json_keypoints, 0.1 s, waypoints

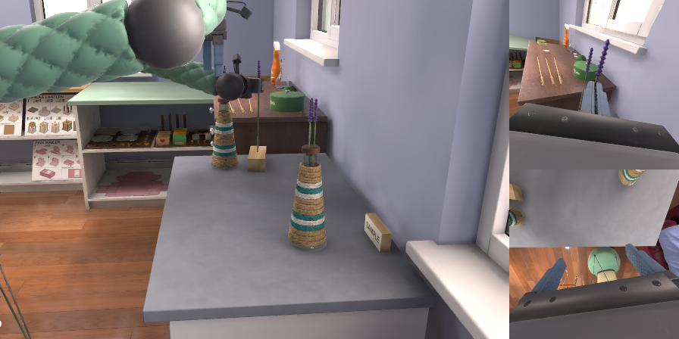R 740 -2 414, 0 0 -100, 0 -100 0, 110. L 991 395 304, 67 73 -9, 74 -68 -1, 2. Base. Camera 462 -1205 574, 29 90 -33, 95 -31 0
{"right": {"points": [740.5, -1.7, 533.5, 740.2, 63.1, 413.4, 740.2, -66.9, 413.7]}, "left": {"points": [909.6, 307.2, 314.8, 998.7, 387.6, 303.7, 982.5, 402.6, 303.8]}, "base": [0.0, 0.0, 0.000]}

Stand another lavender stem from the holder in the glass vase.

{"right": {"points": [740.3, -2.0, 533.4, 740.2, 62.8, 413.3, 740.1, -67.2, 413.5]}, "left": {"points": [899.2, 311.0, 394.6, 988.3, 391.3, 383.7, 973.8, 405.0, 383.7]}, "base": [0.0, -0.1, 0.000]}
